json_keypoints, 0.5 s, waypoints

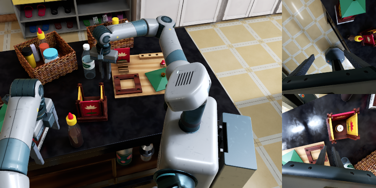R 463 -447 186, 0 0 -100, 100 -5 0, 22. L 514 95 378, 0 0 -100, 0 -100 0, 128. Base. Camera 152 528 1188, 8 -66 -75, -99 -17 4
{"right": {"points": [463.5, -447.5, 306.3, 442.0, -446.2, 186.4, 484.1, -448.2, 186.2]}, "left": {"points": [514.1, 94.4, 498.1, 514.0, 20.5, 378.0, 513.7, 168.5, 378.2]}, "base": [0.0, 0.0, 0.000]}

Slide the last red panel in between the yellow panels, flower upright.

{"right": {"points": [453.6, -611.8, 304.6, 437.6, -599.1, 184.5, 470.4, -625.6, 184.7]}, "left": {"points": [514.1, 94.8, 498.0, 514.1, 20.8, 378.0, 513.8, 168.8, 378.0]}, "base": [0.0, 0.1, 0.000]}
